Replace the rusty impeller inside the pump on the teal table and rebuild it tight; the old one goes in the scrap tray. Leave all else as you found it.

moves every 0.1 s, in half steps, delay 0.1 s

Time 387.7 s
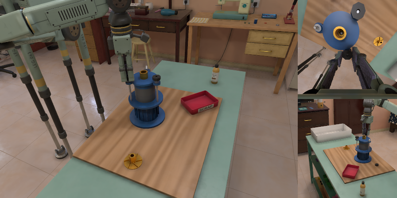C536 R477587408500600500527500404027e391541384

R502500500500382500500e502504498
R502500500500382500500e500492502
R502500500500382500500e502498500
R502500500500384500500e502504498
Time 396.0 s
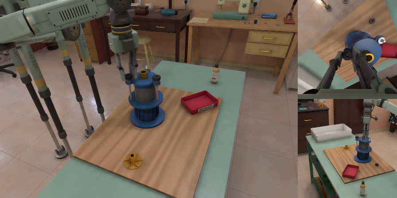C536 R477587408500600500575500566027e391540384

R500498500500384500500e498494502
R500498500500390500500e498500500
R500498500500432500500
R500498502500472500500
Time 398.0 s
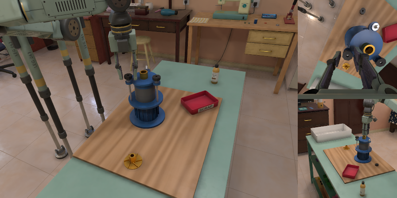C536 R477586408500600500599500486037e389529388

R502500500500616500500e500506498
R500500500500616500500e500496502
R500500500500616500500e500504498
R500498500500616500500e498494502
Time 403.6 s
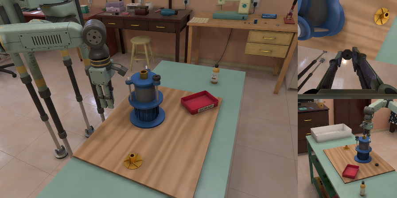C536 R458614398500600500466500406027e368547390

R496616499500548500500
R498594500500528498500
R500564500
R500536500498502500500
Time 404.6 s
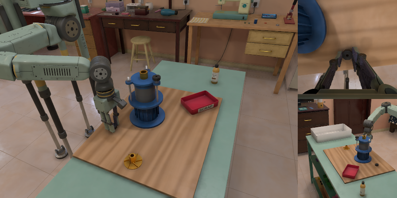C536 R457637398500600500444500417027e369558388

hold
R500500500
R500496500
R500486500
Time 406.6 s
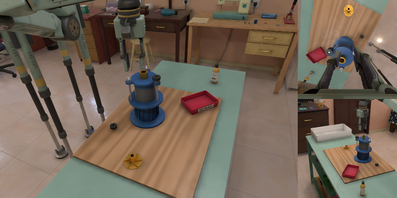C536 R488574402500600500401500511037e399525388

R565518509498520498500e566526493
R532532503500510498500e532534489
R510538502e510526491
R500526500e499516494
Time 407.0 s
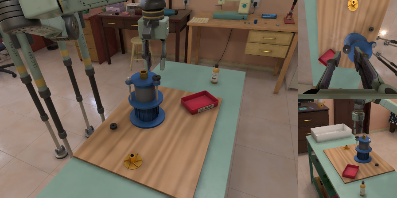C536 R502578404500600500404500528037e415528387

hold
R500500500
hold
R500504500
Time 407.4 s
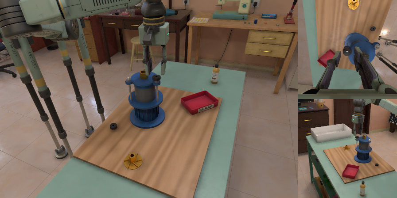C536 R502581404500600500404500528037e414530386

R502516498
R502530498
R502532500
R500524502500500500463
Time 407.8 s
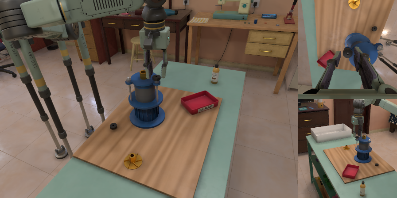C536 R503585404500600500404500528037e414532386

R500512500
R500504500
hold
hold
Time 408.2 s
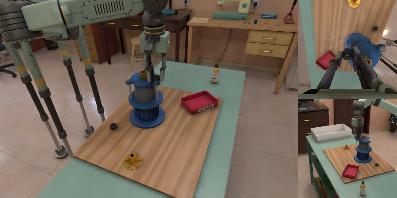C536 R503588404500600500404500528028e414533385

hold
hold
hold
R502500500500496500500
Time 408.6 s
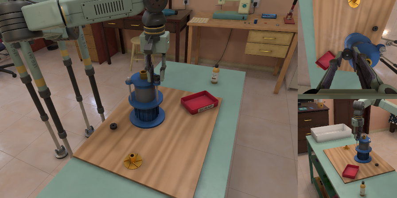C536 R503588404500600500404500528027e414533385

R502500500500480500500
R502500500500458500500
R502500500500426500500
R502500500500398500500
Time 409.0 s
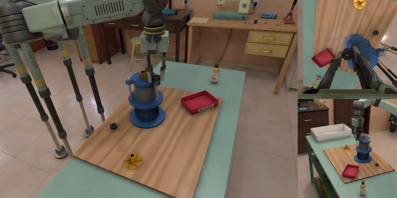C536 R503588404500600500400500499027e415535385

R502500500500384500500
R502500500500380500500
R502500500500378500500
R502500500500380500500
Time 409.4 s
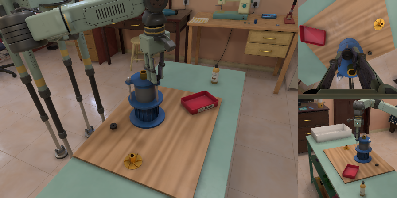C536 R502588404500600500434500425027e416540384

R502500500500382500500e500500500
R502498500500380500500
R502498500500382500500
R502498500500382500500e500494502
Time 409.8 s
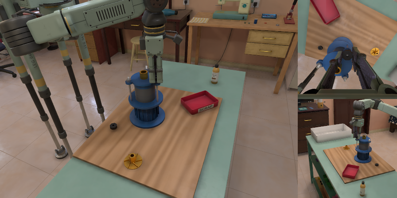C536 R502588404500600500502500400027e416541384

R502498500500380500500
R502498500500380500500
R502498500500380500500e502504498
R502498500500378500500e500488502
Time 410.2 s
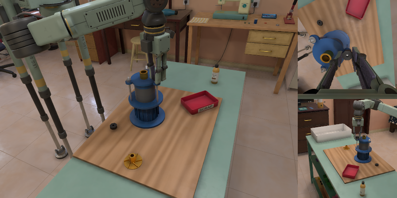C536 R503587404500600500584500445027e416542383

R502498500500382500500
R502498500500382500500
R502498500500382500500e500490502
R502498500500382500500
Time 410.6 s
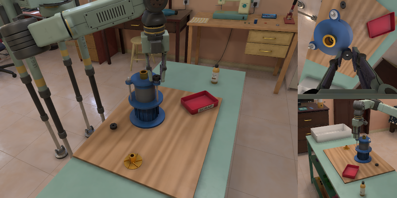C536 R503587404500600500596500527027e416542383

R502498500500382500500
R502498500500380500500e502492502
R502498500500380500500e499484504
R500498500500388500500
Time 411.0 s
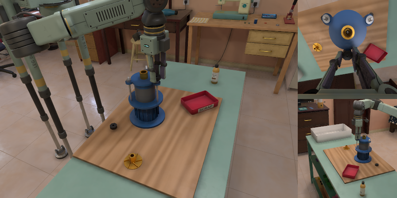C536 R503587404500600500543500590027e416541384

R500498500500428500500
hold
hold
hold
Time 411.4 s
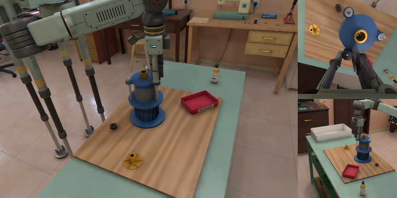C536 R503587404500600500513500599027e416542383

R500498500500500500510
hold
hold
hold
hold
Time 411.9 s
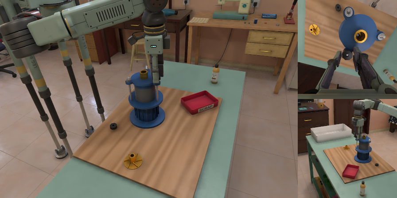C536 R503587404500600500513500599037e416542383

R500502500
R500502500500526500500
R500500500500570500500
R500500500500602500500
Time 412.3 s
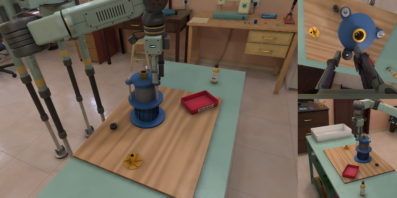C536 R503587404500600500535500594037e416541384

R500500500500616500500
R500500500500618500500
R500500500500616500500
R500498500500616500500
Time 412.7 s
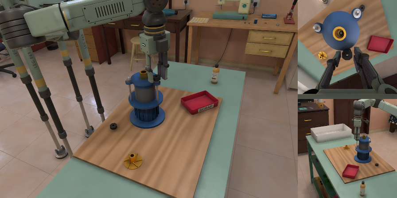C536 R503587404500600500589500546037e415537385

R500498500500616500500
R500500500500616500500
R500500500500616500500e497488504
R500500500500616498500
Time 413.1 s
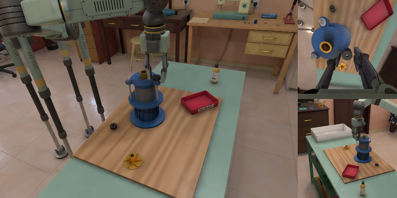C536 R503587404500600500589500455037e414530387

R500500500500616498500e498494502
R500500500500616500500e500506498
R500500500500618500500
R500500500500618500500e501510496
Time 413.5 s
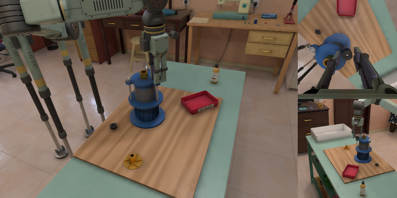C536 R503587404500600500526500404037e414529387

R500498500500618500500
R502502500500616500500e500504498
R500500500500618500500e500502500
R500500502500618500500
